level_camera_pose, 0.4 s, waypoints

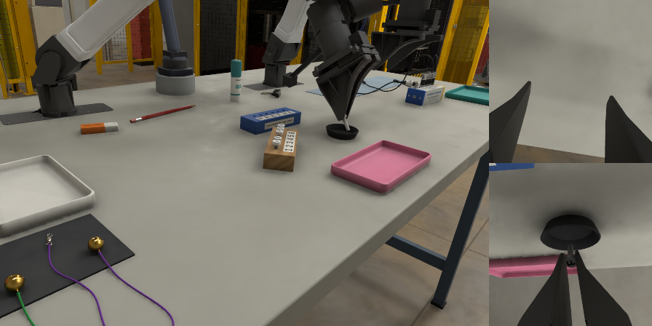R 187 177 652, 39 79 -47, 68 10 73, 11. L 310 106 825, -1 100 -4, 71 3 71, 75. Camera 1068, 2 40 92, 100 -5 0
R547544413539579453568510573011 L578527456499600496571503571075

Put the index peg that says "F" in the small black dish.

R547546413538580454568510573029
